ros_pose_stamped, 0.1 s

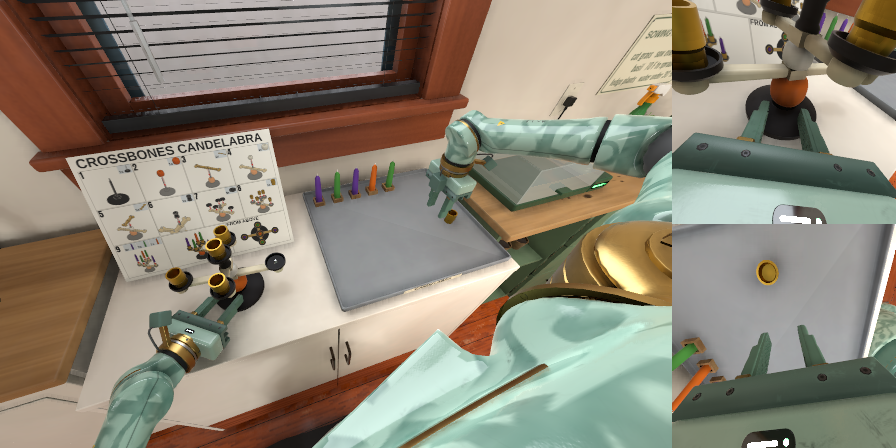R 374 -550 92, 1 0 -100, -96 27 0, 38. L 499 0 27, 57 -76 -30, -80 -60 0, 41. Base. Head -37 48. Camera 152 -47 552, 54 -40 -74, -60 -80 0
right_pose: {position: {x: 0.3741, y: -0.5501, z: 0.0918}, orientation: {x: -0.606, y: 0.795, z: -0.001, w: 0.003}}
right_gripper: {position: 0.0383}
left_pose: {position: {x: 0.4994, y: -0.0004, z: 0.0267}, orientation: {x: 0.720, y: -0.361, z: 0.530, w: 0.265}}
left_gripper: {position: 0.0409}
base: {forward: 0.0000, left: 0.0000, turn_left: 0.000}
head: {pan: -0.639, tilt: 0.833}

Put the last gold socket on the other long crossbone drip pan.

right_pose: {position: {x: 0.3675, y: -0.5934, z: 0.0833}, orientation: {x: -0.705, y: 0.709, z: -0.005, w: 0.004}}
left_pose: {position: {x: 0.4993, y: -0.0008, z: 0.0180}, orientation: {x: 0.726, y: -0.365, z: 0.521, w: 0.261}}
left_gripper: {position: 0.0403}
head: {pan: -0.638, tilt: 0.834}
